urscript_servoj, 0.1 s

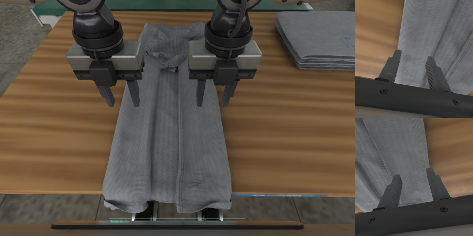R joints 105 31 -101 116 -74 83 82, 341 -76 91, -9 0 -100, 1 -100 0, 44. L joints 110 38 -106 120 107 -81 78, 341 117 90, -9 0 -100, 0 -100 0, 44. Torso joints 316. Base. Head 0 57. Camera 110 0 375, 54 0 -84, 0 -100 0
servoj([1.8391, 0.5325, -1.7583, 2.0210, -1.2899, 1.4423, 1.4348]) # right
rq_move(152) # right
servoj([1.9125, 0.6683, -1.8475, 2.0918, 1.8626, -1.4056, 1.3549]) # left
rq_move(152) # left
set_torso([0.316])
set_base([0.000, 0.000, 0.0000])
set_head([0.0005, 0.9948])

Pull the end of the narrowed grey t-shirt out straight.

servoj([1.7919, 0.5243, -1.7924, 2.0287, -1.3422, 1.4041, 1.4482]) # right
servoj([1.8613, 0.6625, -1.8781, 2.1007, 1.8056, -1.3666, 1.3694]) # left
set_base([0.000, 0.000, 0.0001])
set_head([0.0005, 0.9929])
